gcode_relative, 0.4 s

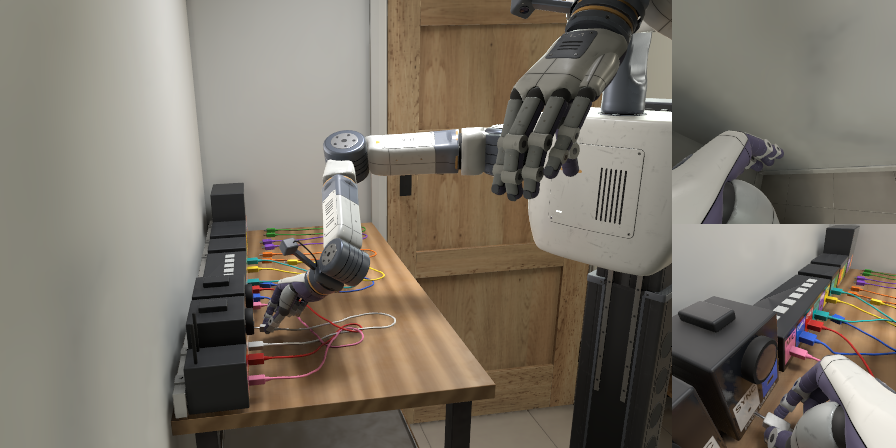R 571 -406 42, 54 -21 -81, -37 -93 0, 2, tips 17 34 125, 17 58 125, 6 45 62, -10 43 56, -22 42 51. L 602 170 433, 0 0 -100, -100 0 0, 96, tips 15 12 123, 21 -106 124, 4 -106 125, -13 -107 122, -28 -104 102. Base. Camera 1104 463 551, -61 -74 -29, -77 64 -2

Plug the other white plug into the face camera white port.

T1 G91 G1 X-23.2 Y13.7 Z-7.2 A-0.6 B-0.4 C-4.7 S0.3
T1 M100 (thumb) -0.7 -2.6 0.8
T1 M100 (index) -1.4 1.9 1.0
T1 M100 (middle) 0.0 -1.0 2.1
T1 M100 (ring) -0.1 -1.4 1.5
T1 M100 (little) 0.6 -1.1 0.9
